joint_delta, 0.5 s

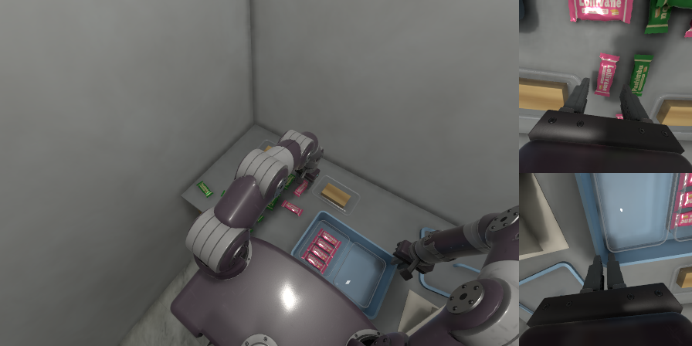R joints 11 41 37 89 0 12 -8, 415 -260 132, 0 0 -100, 5 100 0, 12. L joints -1 72 27 44 0 37 -6, 556 183 67, 0 0 -100, 11 99 0, 57. Torso joints 822. Base. Camera 2 41 936, 45 33 -83, 58 -81 0

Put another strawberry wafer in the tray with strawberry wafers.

R500501499499499501501500 L500534490478499496501495 B500500500
